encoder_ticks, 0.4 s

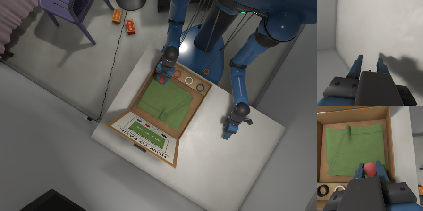R joints -22 -5 138 -8 -102 11, 440 -103 117, 52 6 -85, 13 -99 0, 35. L joints 22 1 125 3 -87 -95, 513 380 103, 60 19 -78, -75 -22 -63, 44. Torso joints 597. Base. Camera 632 -10 1445, -4 -2 -100, -52 86 0
1800,1993,3619,1959,883,2170,35,2302,2062,3470,2083,1055,968,44,597,0,0,2048

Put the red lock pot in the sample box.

1644,1927,3678,1879,867,2286,32,2302,2062,3470,2083,1055,968,44,597,0,0,2048
